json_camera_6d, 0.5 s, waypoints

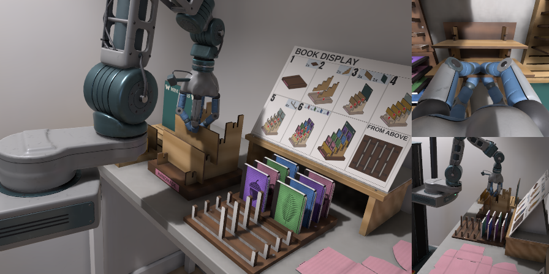R -29 -30 992, -12 94 33, 10 -32 94, 6, tips 0 -12 155, 12 0 156, 0 13 156, -13 0 156. Base. Camera 492, 8 -93 -36
{"arm": {"position": [-0.029, -0.030, 0.992], "rotation": [-0.987, -0.150, 0.054, 0.100, -0.316, 0.944], "gripper": 0.006, "thumb": [0.000, -0.012, 0.155], "index": [0.012, 0.000, 0.156], "middle": [0.000, 0.013, 0.156], "ring": [-0.013, 0.000, 0.156]}, "base": [0.000, 0.000, 0.000]}

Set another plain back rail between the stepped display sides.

{"arm": {"position": [-0.029, -0.026, 0.993], "rotation": [-0.987, -0.150, 0.054, 0.100, -0.316, 0.944], "gripper": 0.014, "thumb": [0.000, -0.017, 0.156], "index": [0.016, 0.000, 0.156], "middle": [0.000, 0.018, 0.156], "ring": [-0.018, 0.000, 0.156]}, "base": [0.000, 0.000, 0.000]}
